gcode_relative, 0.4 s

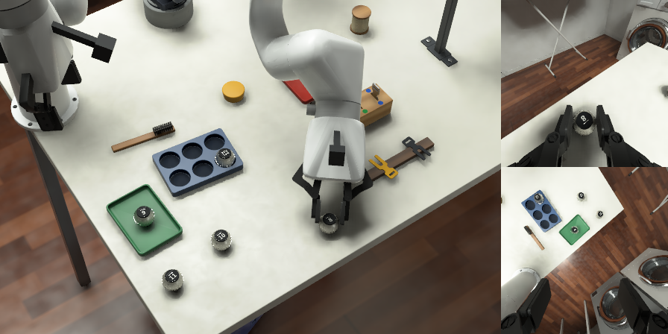R 331 -399 313, 22 5 -97, 69 -71 12, 89. L 587 -93 39, 60 -60 -53, -71 -71 0, 33. Camera 1096 -679 1197, -46 37 -81, 63 77 0

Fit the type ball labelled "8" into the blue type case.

T2 G91 G1 X-2.5 Y-1.9 Z11.3 A0.0 B0.0 C0.0 S23.5
